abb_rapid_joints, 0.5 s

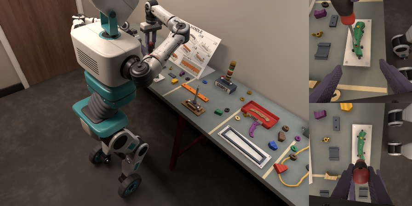R joints 105 -4 -88 73 -75 95 0, 427 88 202, 0 0 -100, -98 20 0, 33. L joints 63 66 -71 115 101 -62 -42, 412 161 70, 6 -57 -82, -99 -10 0, 90. Torso joints 324. Base. Camera -446 -780 889, 53 49 -70, 71 -71 5
T_ROB_R: MoveAbsJ [105.2,-4.0,-88.3,73.1,-75.5,95.0,-0.4], vmax, fine, tool0;
T_ROB_R: g_MoveTo 32.7;
T_ROB_L: MoveAbsJ [62.9,66.0,-70.8,115.4,100.7,-62.0,-42.3], vmax, fine, tool0;
T_ROB_L: g_MoveTo 90.1;
Set_torso [324.4];
Set_base [0.0,0.0,0.0];

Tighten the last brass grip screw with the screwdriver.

T_ROB_R: MoveAbsJ [108.1,-3.7,-92.5,73.4,-71.4,91.7,62.0], vmax, fine, tool0;
T_ROB_R: g_MoveTo 0.0;
T_ROB_L: MoveAbsJ [62.9,66.0,-70.8,115.4,100.8,-62.1,-42.3], vmax, fine, tool0;
